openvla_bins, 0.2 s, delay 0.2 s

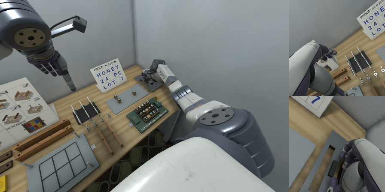R 18 -132 945, 0 68 74, -65 -56 51, 29, tips 15 17 108, 16 77 109, 6 43 74, -9 40 64, -21 39 58. L -270 -60 388, 0 68 74, 65 56 -51, 96, tips 15 12 123, 21 -106 124, 4 -106 125, -13 -107 122, -28 -104 102. Camera 1490, 0 -68 -74

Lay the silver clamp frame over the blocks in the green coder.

128 128 128 128 128 128 82 128 128 128 128 128 128 128 128 128 128 128 128 128 128 128 128 128 128 128 128 128 255 128 128 128 128 128 128 128 128 128 128 128 128 128 128 128
